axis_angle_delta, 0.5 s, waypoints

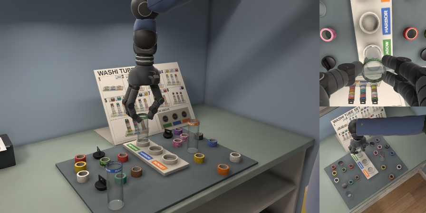R 902 -72 134, 3 2 -100, 0 100 2, 29, tips 0 -27 176, 15 24 178, -15 27 178. Base. Camera 80 304 442, 84 -45 -29, -47 -88 1

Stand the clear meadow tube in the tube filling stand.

position: 0.0 0.0 0.1; gripper: 5.1; thumb: 0.0 -1.1 0.0; index: 0.0 1.2 0.0; middle: 0.0 1.0 0.0
base: 0.0 0.0 0.0
